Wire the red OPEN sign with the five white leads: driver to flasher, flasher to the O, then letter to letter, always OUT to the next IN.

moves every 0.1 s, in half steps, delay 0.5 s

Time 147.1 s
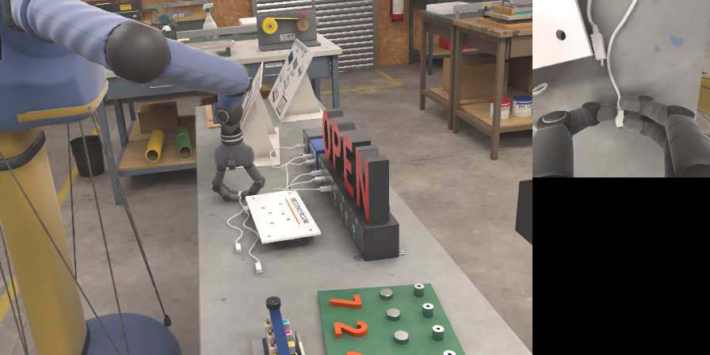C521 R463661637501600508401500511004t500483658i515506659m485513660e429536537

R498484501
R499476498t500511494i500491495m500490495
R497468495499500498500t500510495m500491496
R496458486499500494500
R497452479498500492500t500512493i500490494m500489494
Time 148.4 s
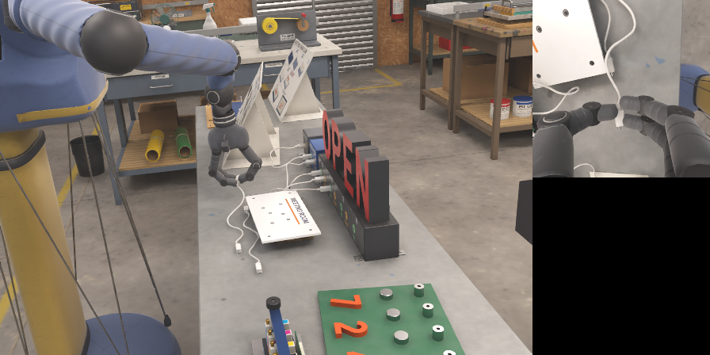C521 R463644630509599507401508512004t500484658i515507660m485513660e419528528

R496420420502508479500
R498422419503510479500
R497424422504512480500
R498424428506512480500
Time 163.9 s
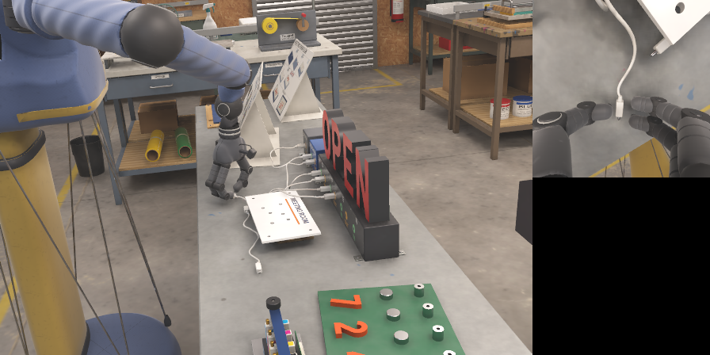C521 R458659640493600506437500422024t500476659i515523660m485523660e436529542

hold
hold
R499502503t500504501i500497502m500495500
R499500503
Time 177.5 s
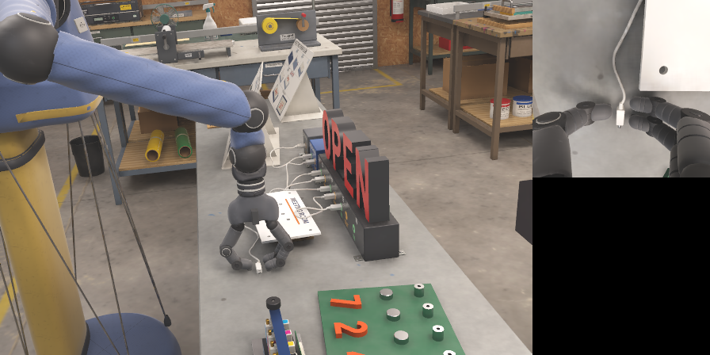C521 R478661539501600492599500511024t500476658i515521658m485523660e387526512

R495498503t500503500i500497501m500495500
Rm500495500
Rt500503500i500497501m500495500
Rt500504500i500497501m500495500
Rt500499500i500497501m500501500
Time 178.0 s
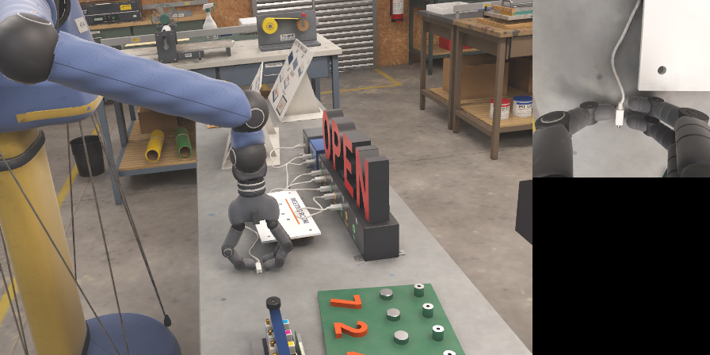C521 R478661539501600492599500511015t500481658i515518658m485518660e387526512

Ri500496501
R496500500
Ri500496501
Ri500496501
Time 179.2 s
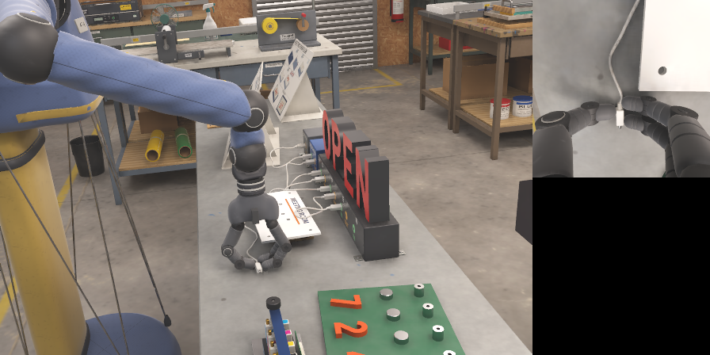C521 R478661539501600492599500511009t500481659i515509660m485515660e387526512

Rt500512494i500492495m500491495
Rt500516491i500489493m500488493
Rt500514492m500488494
hold
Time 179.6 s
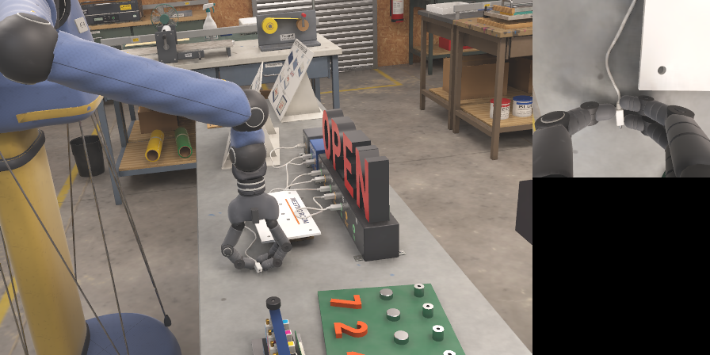C521 R478661539501600492599500511008t500481659i515506660m485515660e387526512

hold
R496496502
R496494502
R496488502
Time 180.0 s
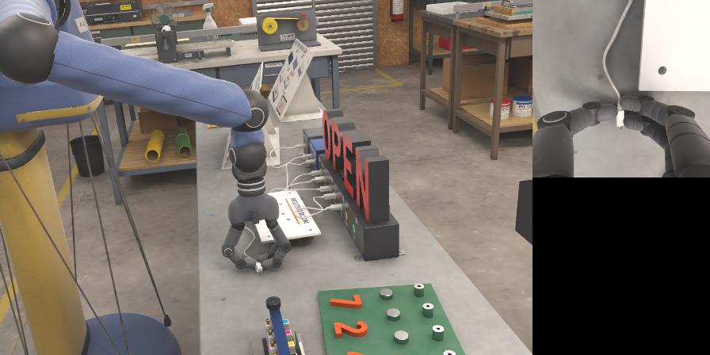C521 R478661539501600492599500511004t500484658i515507659m485514659e387526512

R497482503
R498474505501498497500
R495466509
R492458517505500496500
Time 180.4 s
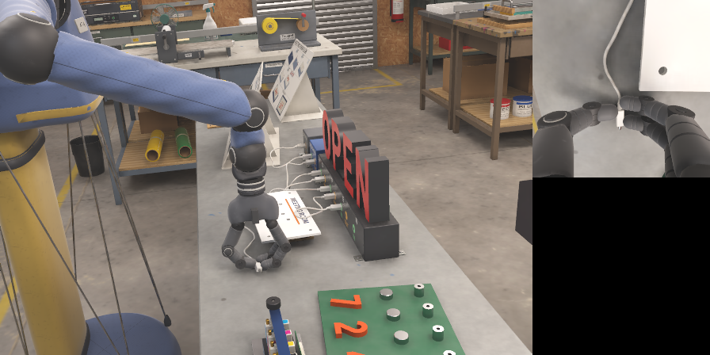C521 R478661539500600491599500511004t500484658i515507660m485514659e387526512

R492450521506500495500
R488442527508500494500
R487432533512500492500
R484424541514498491500
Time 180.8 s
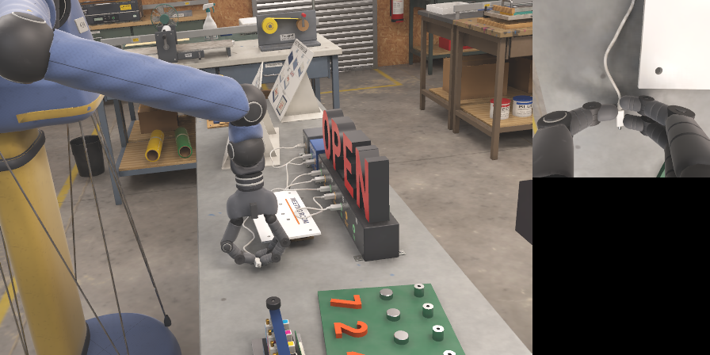C521 R478657540502600492599499512004t500484658i515507660m485514659e385525512

R482420548515498489500
R480418558516496486500
R478414563517494485500
R476412571518492483500
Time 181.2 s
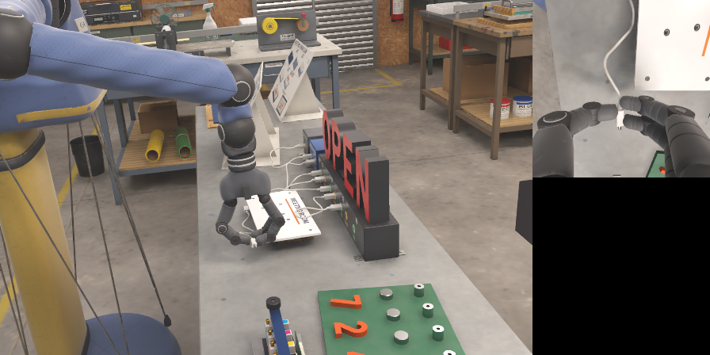C521 R476644546507600498599493512004t500484658i515507660m485514659e375522509

R474414576518490483500
R474418576516488482500e434500495
R475418575513488481500e437502496
R475420574513486481500e439504497
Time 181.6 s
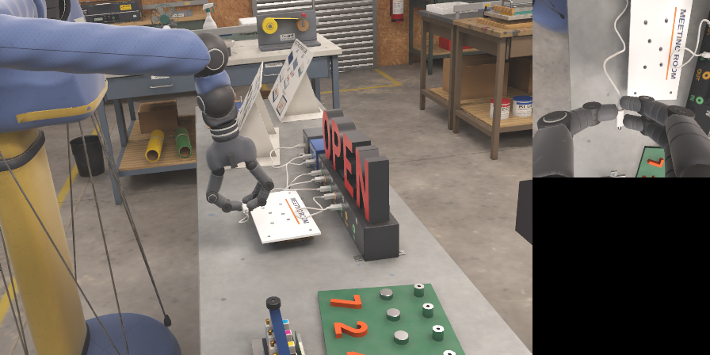C521 R472628556516598508598483513004t500484658i515507660m485514659e365519507

R478422567511484482500
R479424560509482482500
R482422552507482481500
R486422542502482481500
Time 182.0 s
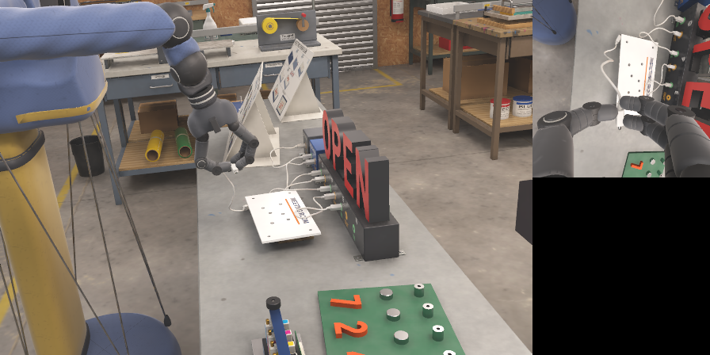C521 R467610572528594520593468518004t500484658i515507660m485514659e350518505

R488426532501480482500
R496434515496476482500e470512501
R504440498489472481500
R509448482481468478500
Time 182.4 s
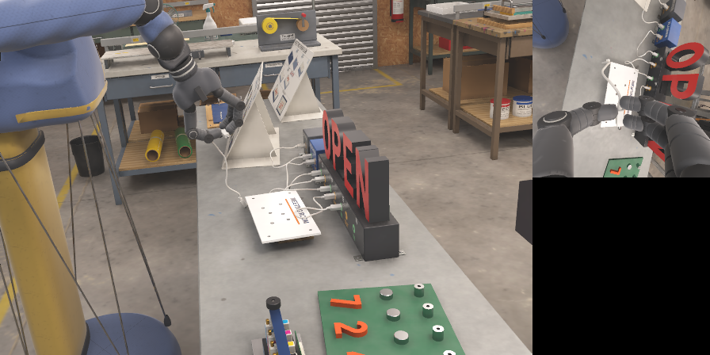C521 R463593586538588530585454526004t500484658i515507660m485514659e340518505

R515456471474466477500
R521466459469462477500
R525474449463456477500
R530484440456452476500
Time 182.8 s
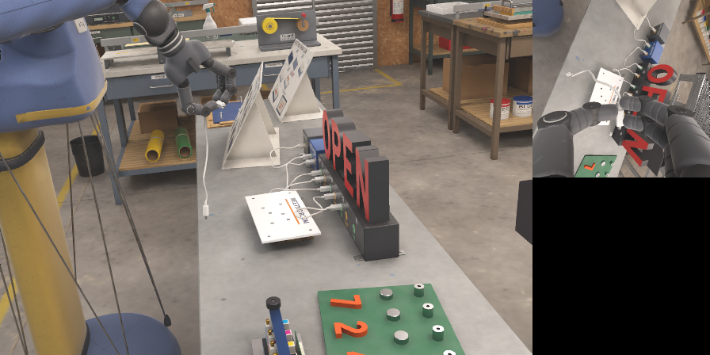C521 R461577591545582534572444541004t500484658i515507660m485514659e333519505

R533492434451450474500e494502501
R534500427444448475500e495502503
R535506424443448476500e494502501
R537508423442448479500
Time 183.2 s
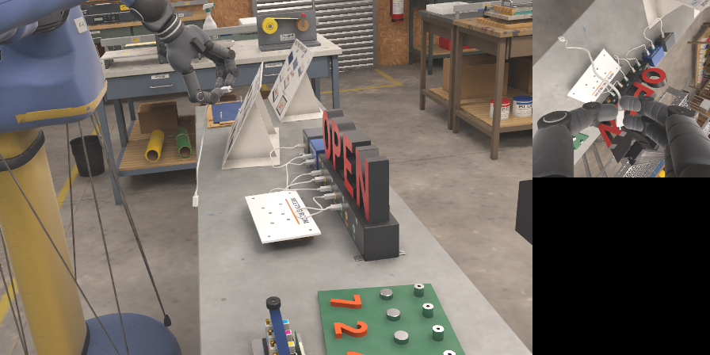C521 R466569583550581531546445570004t500484658i515507660m485514659e331519505

R538510421439448482500
R538510421438448485500
R537512423438448485500
R533510429441452488500
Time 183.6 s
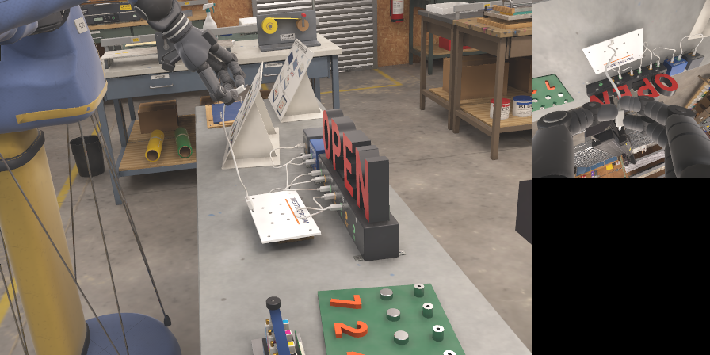C521 R476569565556580519498478598004t500484658i515507660m485514659e331519505

R530508436445458490500
R527506444453466493500e502502499
R522506452458470495500e502506499
R517504461465476496500
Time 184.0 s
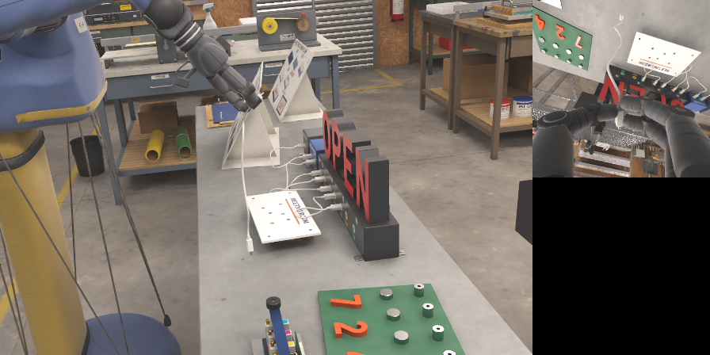C521 R485572547561579507459524588004t500484658i515507660m485513659e332517505

R513502470472482497500
R509502481479486498500
R505498487486490498500
R501496493
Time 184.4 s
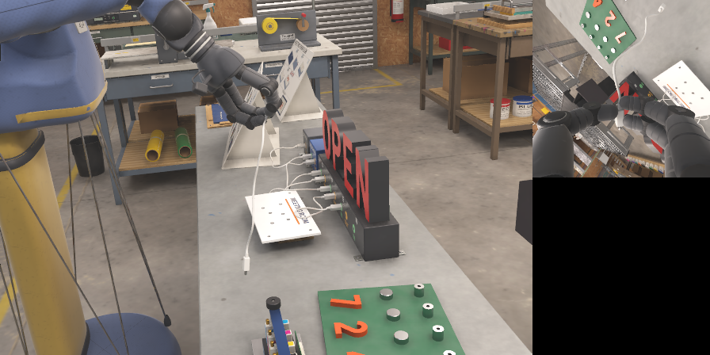C521 R492574533565576497439554558004t500484658i515507660m485514659e333517505

R497496499497500499500
hold
hold
hold
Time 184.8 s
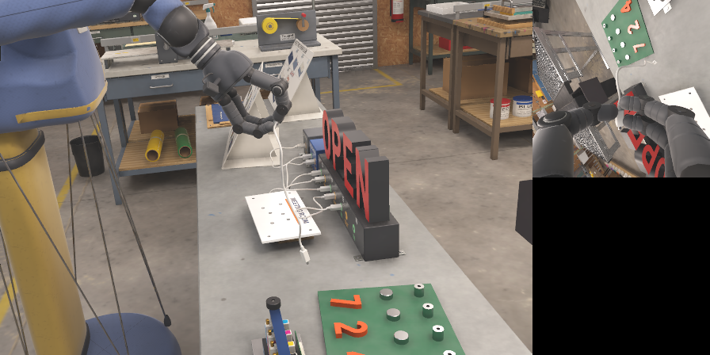C521 R495575528566575493434562542004t500484658i515507660m485514659e334516505

hold
hold
hold
hold
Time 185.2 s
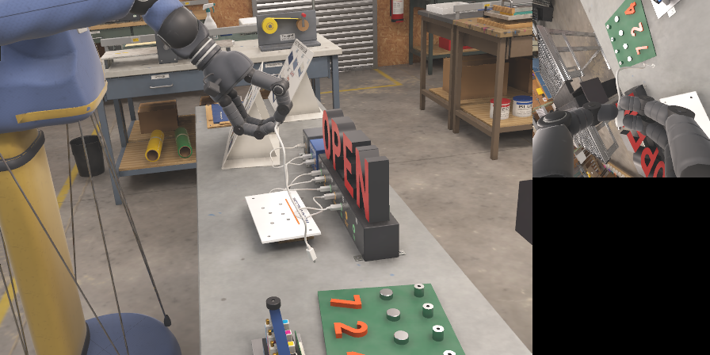C521 R495575527566574492434563540004t500484658i515507660m485514659e333516505

hold
hold
hold
R497498503
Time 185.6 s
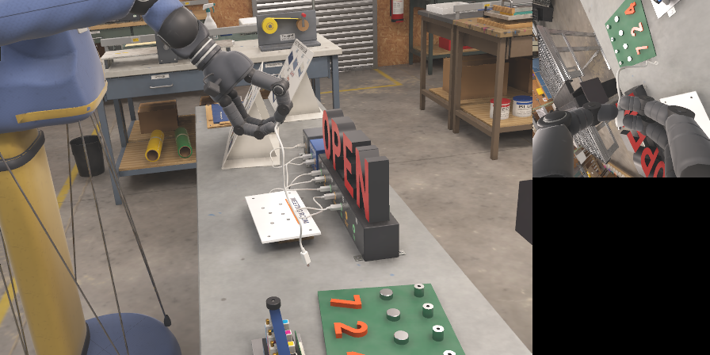C521 R495575527566574492434563540004t500484658i515507660m485514659e333516505

R497504503
R497514503t500511494i500491495m500491496
R500530504t500510495i500492496m500492496
R503542512499502503500
